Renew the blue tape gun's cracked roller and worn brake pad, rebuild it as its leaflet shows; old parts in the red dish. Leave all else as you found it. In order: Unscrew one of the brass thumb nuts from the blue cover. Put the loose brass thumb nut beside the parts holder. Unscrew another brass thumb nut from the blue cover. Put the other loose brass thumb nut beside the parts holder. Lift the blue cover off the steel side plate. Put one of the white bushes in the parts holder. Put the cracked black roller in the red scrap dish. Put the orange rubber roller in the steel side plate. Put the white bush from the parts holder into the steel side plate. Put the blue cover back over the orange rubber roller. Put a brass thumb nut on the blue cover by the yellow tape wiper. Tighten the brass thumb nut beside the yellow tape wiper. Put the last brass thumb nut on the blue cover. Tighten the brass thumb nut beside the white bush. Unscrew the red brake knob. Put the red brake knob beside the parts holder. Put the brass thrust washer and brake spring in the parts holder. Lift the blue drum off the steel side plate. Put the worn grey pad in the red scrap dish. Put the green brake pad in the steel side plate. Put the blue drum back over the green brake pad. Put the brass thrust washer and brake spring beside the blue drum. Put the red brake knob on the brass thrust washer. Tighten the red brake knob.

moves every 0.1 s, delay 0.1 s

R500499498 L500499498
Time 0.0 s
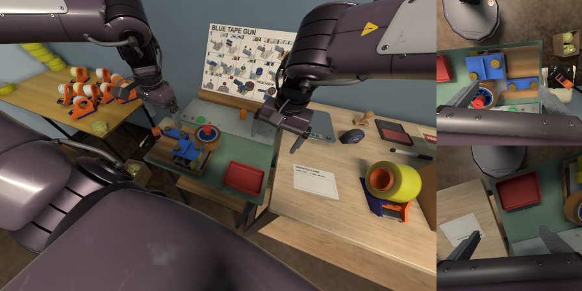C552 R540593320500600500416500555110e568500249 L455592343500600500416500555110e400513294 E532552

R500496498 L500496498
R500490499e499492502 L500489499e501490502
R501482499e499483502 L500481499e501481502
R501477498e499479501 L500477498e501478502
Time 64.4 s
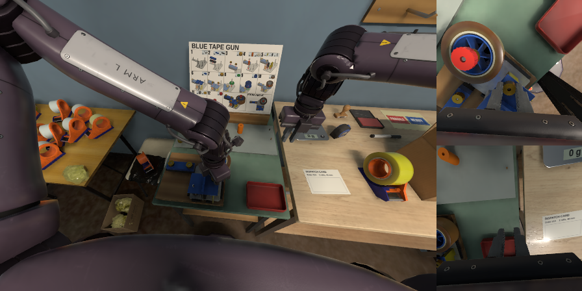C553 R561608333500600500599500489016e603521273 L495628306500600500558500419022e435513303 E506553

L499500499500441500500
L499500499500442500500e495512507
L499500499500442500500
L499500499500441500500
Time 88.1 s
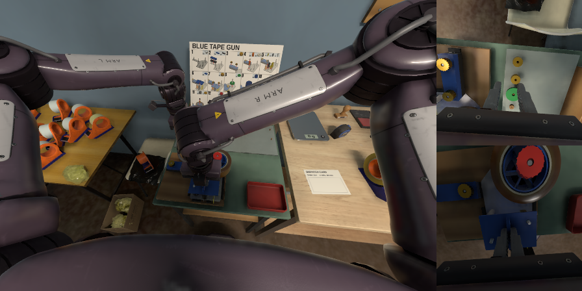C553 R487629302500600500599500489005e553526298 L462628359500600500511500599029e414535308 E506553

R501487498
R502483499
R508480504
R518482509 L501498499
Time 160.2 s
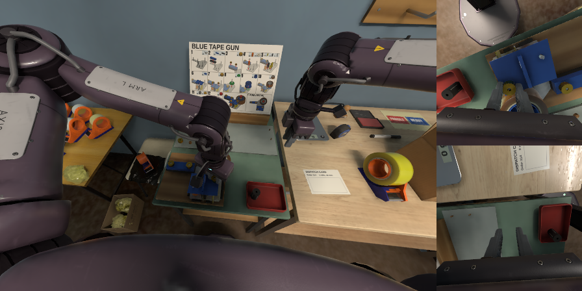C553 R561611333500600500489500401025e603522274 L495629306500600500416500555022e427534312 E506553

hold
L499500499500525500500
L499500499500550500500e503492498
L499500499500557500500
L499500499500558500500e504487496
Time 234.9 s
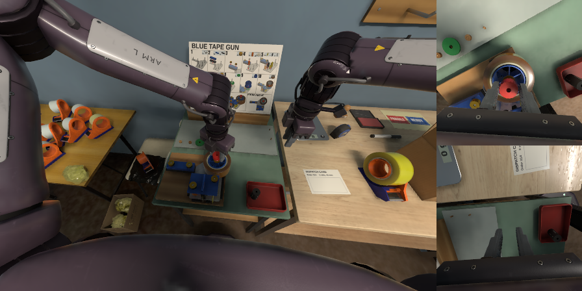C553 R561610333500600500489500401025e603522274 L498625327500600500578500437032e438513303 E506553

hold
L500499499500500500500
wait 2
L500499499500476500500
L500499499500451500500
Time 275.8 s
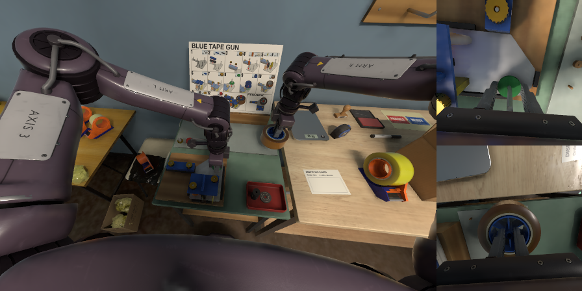C553 R563628357500600500489500401015e589532291 L498643327500600500511500599042e435536314 E506553

hold
hold
L499499499500500500514
L499500499500500500509
hold
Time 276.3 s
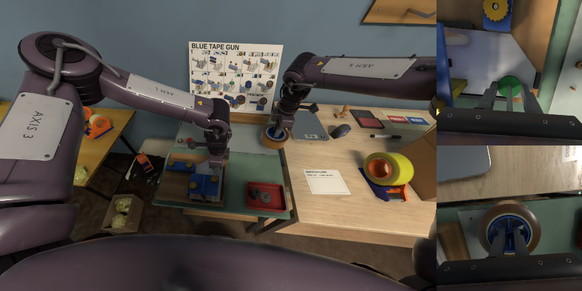C553 R563628357500600500489500401015e589532291 L498644327500600500511500599042e435537314 E506553

L500499499
hold
hold
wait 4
L499495499
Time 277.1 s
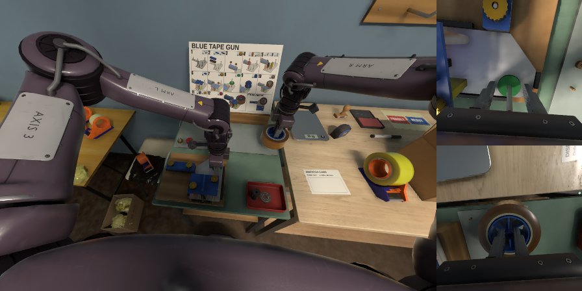C553 R563628357500600500489500401015e589532291 L498644327500600500511500599051e435537314 E506553

L499489499
L499480499
L499474499
L499470498
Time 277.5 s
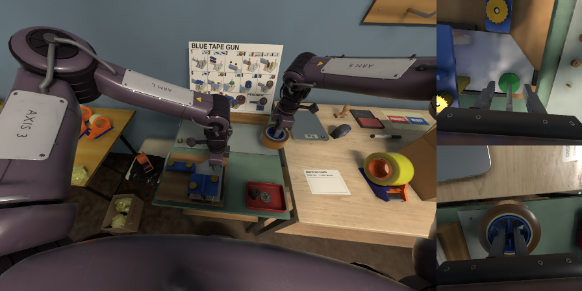C553 R563628357500600500489500401015e589532291 L498640327500600500511500599051e434535313 E506553

R499497498 L499469498e497483493
R499491498 L499469499e498482493
R498482498 L498471500500500500485
R493468496 L493477504
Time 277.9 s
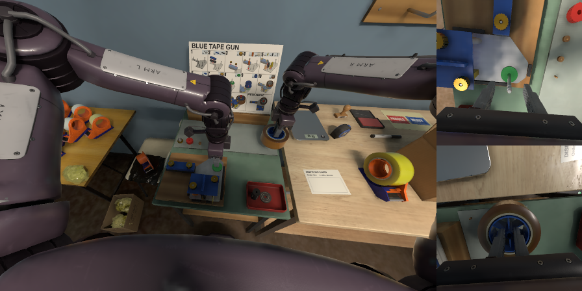C553 R563627357500600500489500401015e589531290 L498627327500600500511500599051e431527310 E506553

R485457492 L484484511
R472458486 L471491521
R461467481 L461497529
R454480477e486488500 L456500533e480501494
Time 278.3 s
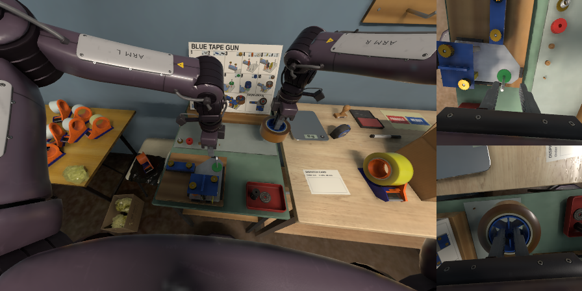C553 R556611354500600500489500401015e587524288 L491619333500600500511500599036e425524308 E506553

R450491475e481487501 L455500535e483500494
R449496474e479490503 L456499535e486502495
R450498474e479496506 L456501534e490504497
R450499474e478500509 L457506533e494507501
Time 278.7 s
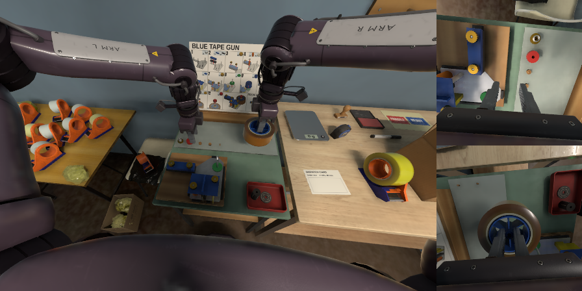C553 R535606344500600500488500401015e582518287 L472619348501600499511500599036e417524304 E506553

R450499474e475501510 L460514531e495515505
R450499475e470496506 L469527524e497525510
R452499475e467492503 L479536515e498530511
R460500478e471496504 L490531507e499527509
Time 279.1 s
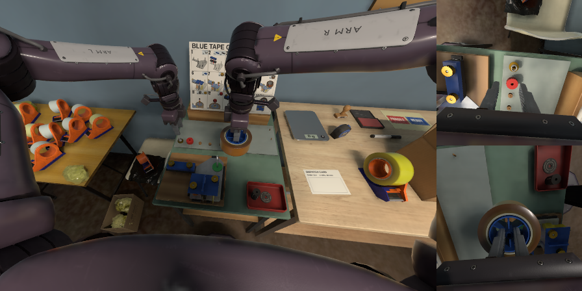C553 R512606334500600500489500401015e571517290 L455626362500600499511501599036e413531306 E506553

R470503482 L498520501
R484508490 L502510498
R495511495 L503502498
R500507498
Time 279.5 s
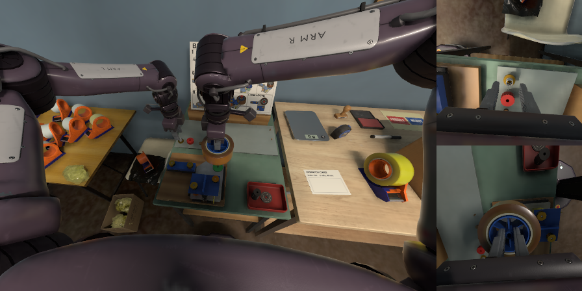C553 R499608327500600500489500401015e563517292 L453637365500600500511500599036e413538308 E506553

hold
hold
hold
hold
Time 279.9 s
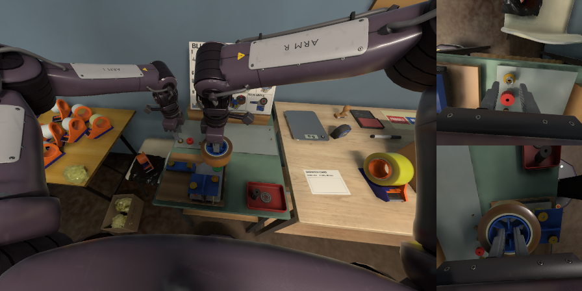C553 R498611327500600500489500401015e562518293 L453637365500600500511500599036e412538308 E506553

hold
R503499499 L502499499
hold
R502498498
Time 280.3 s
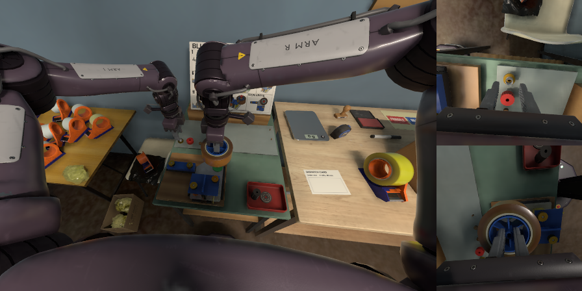C553 R498611327500600500489500401015e562518293 L453637365500600500511500599036e413538308 E506553

R502498498
hold
R501499499
R501502499
R501507499
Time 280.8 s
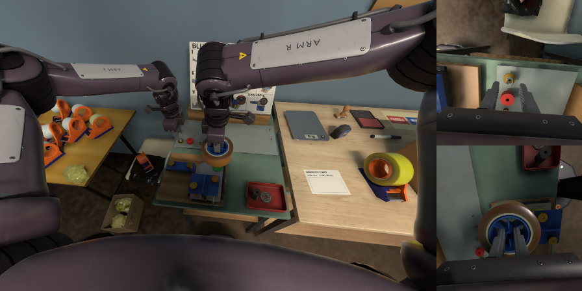C553 R499611327500600500489500401015e562518293 L453637365500600500511500599036e413538308 E506553

R501508499
R501507499
hold
R501500498
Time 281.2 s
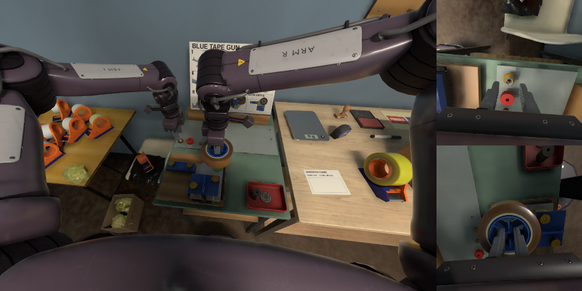C553 R499614327500600500489500401015e562520294 L453637365500600500511500599036e413538308 E506553

hold
hold
R501506499
R501515499
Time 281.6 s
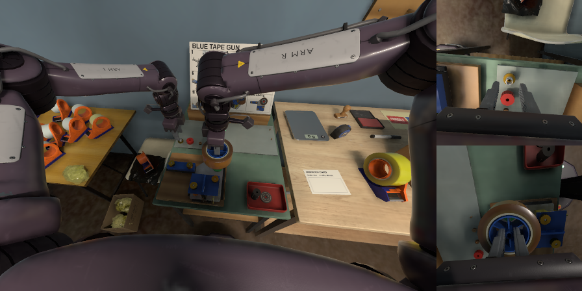C553 R499615327500600500489500401015e562520294 L453637365500600500511500599036e413538308 E506553

R501522499
R501525499e494513507
R501527498e493514507 L501499498
R501526498e494515507
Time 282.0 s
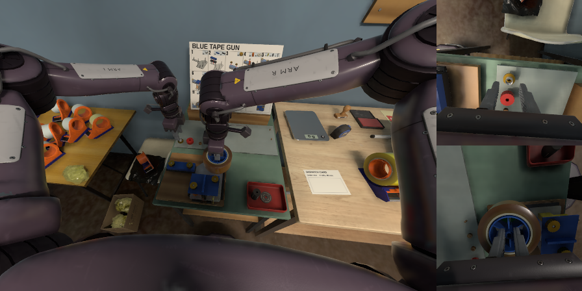C553 R499626327500600500489500401015e561525297 L453637365500600500511500599036e413538308 E506553

R501519498
R501512499
R501505499
hold
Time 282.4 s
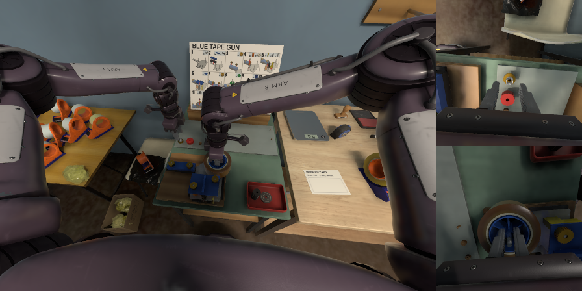C553 R499634327500600500489500401015e560530299 L453637364500600500511500599036e412538308 E506553

hold
R501500498500500500514
R501499498500500500509
hold
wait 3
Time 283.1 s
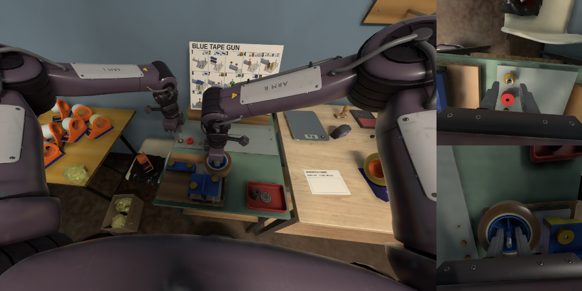C553 R499634327500600500489500401024e560530299 L453637365500600500511500599036e413538308 E506553

hold
hold
R501500499 L501504499
L501509499
L501517499
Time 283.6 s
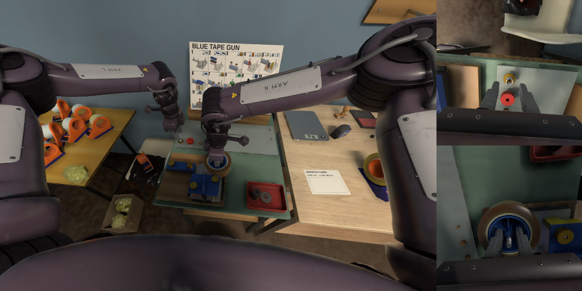C553 R499634327500600500489500401024e560530299 L453637365500600500511500599036e413539308 E506553

L500522499
L500519499e503518505
L501512499e501514503
L501505498e501509502
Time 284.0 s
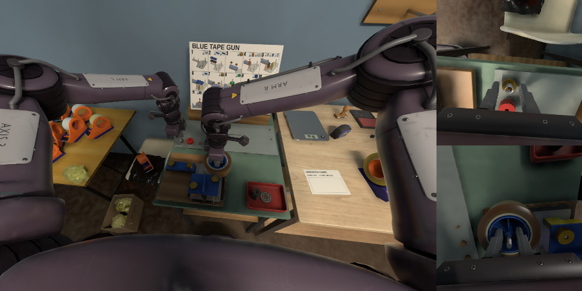C553 R499634327500600500489500401024e560530299 L453646365500600500512500599036e413544310 E506553

Le503504502
R501499499
L501499499500500500482
L500499499
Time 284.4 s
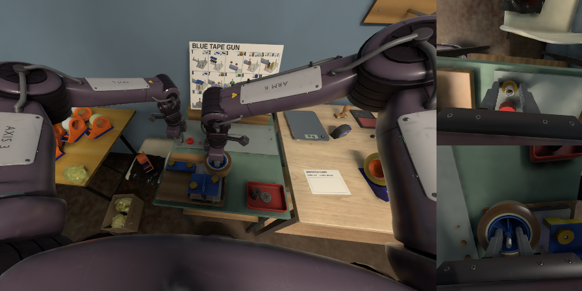C553 R499634327500600500489500401024e560530299 L453647365500600500511500599036e413546310 E506553

hold
hold
hold
hold
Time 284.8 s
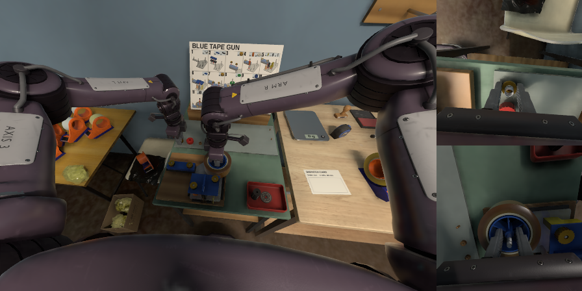C553 R499634327500600500489500401024e560530299 L453647365500600500511500599027e413546310 E506553

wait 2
R501493499 L501494499
R501484499 L501487499
R501474498 L501474498
R502466497500500500540 L501461498
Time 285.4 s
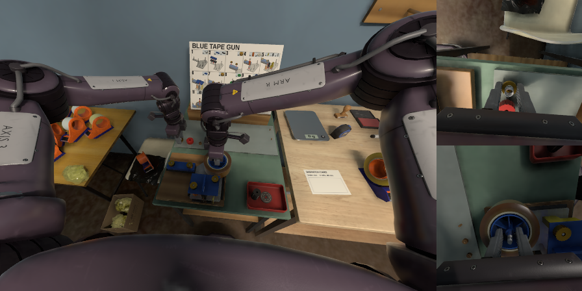C553 R499631327500600500489500401024e560529298 L453645365500600500511500599027e413545310 E506553

R508459498501500500540e507477488 L502452497
R516457499500500500540 L504448496
R532466498500500500540 L511449491e506471493
R546480498500500500540 L518454485e510467492
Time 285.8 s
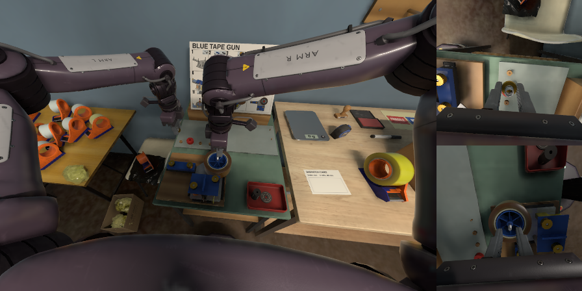C553 R502614327500600500489500401028e566519293 L454625364501600500511500599027e411536307 E506553

R555491498500500500540 L529464477e512470492
R558497498499500500533 L536475470e512479495
R558499497 L539487467e513485498
R556500497 L540495466e516487500
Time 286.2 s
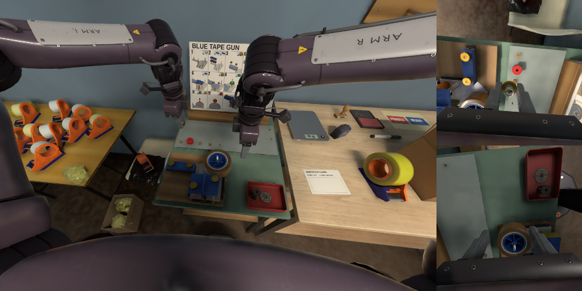C553 R524608326500600500489500401081e583516285 L465609355500600500511500599027e414523303 E506553

R556500498 L541498465e518492503
R556500498 L541499465e518497505
R552500497 L541500466
R545500498 L539500468
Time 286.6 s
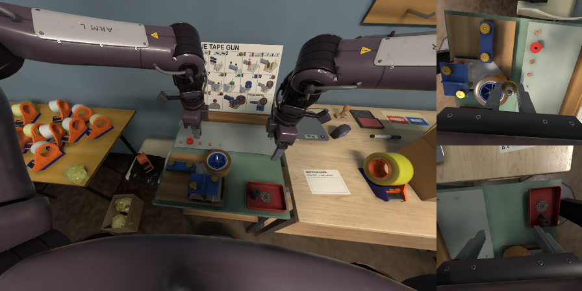C553 R549609325499600500489500401090e600517274 L483608340500600500511500599027e420519303 E506553

R530503499 L532502473
R515506499 L523505479
L511509488
R498500499 L503511495
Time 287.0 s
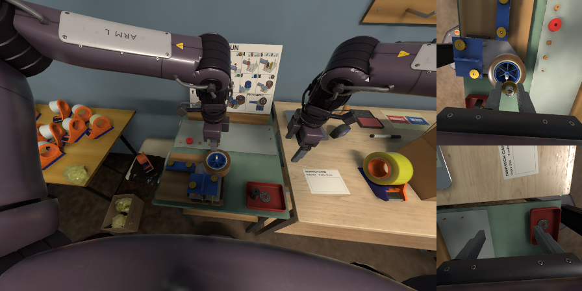C553 R563610325499600500489500401090e606520268 L497609328500600500511500599027e428519306 E506553

R498499499 L499508499
L499502499
hold
hold
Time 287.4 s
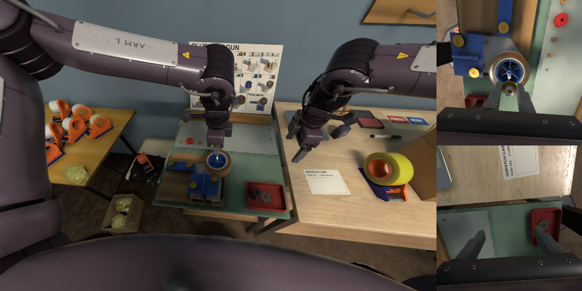C553 R564611325500600500489500401090e607520267 L498613327500600500511500599027e430521307 E506553

hold
hold
R497499499 L497500499
R496499500 L496500500
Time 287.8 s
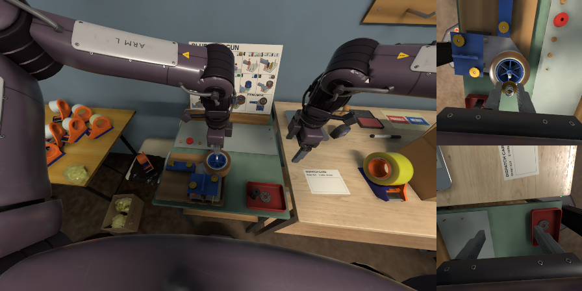C553 R563611325500600500489500401090e607520268 L498613327500600500511500599027e429521307 E506553

hold
hold
hold
L500507498
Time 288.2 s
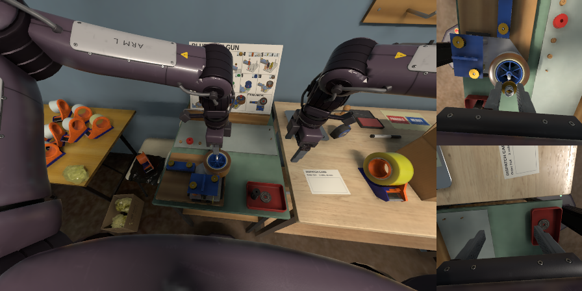C553 R563611325500600500489500401090e607520268 L498613327500600500511500599027e429521307 E506553

L500516498e505505504
L499523499
L499524499
L499519499
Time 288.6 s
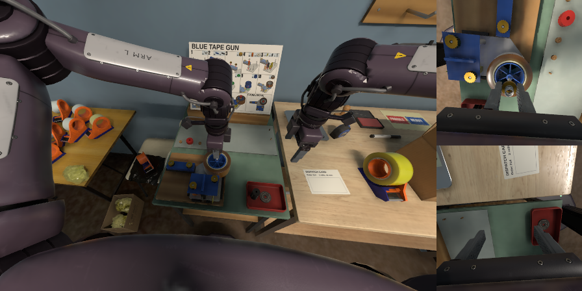C553 R563611325500600500489500401090e606520268 L498621327500600500511500599027e430524309 E506553

L499511499
R499499498 L499505499
hold
hold
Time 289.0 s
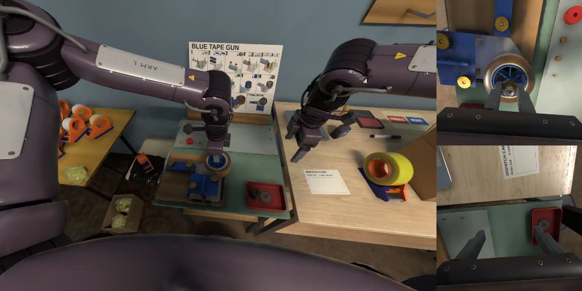C553 R563611325500600500489500401090e607520268 L498625327500600500511500599027e431527310 E506553

hold
L499502499
L499506499
L499511499
L499513499
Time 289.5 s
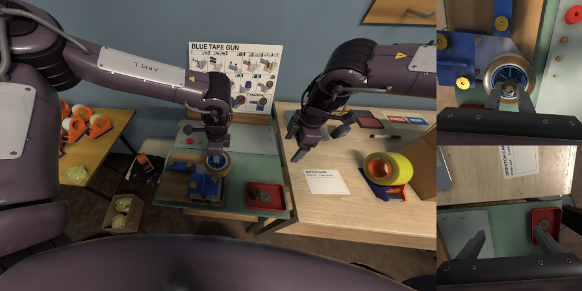C553 R563611325500600500489500401090e607520268 L498627327500600500511500599027e431528311 E506553

L499511499
L499507499
hold
L499500499
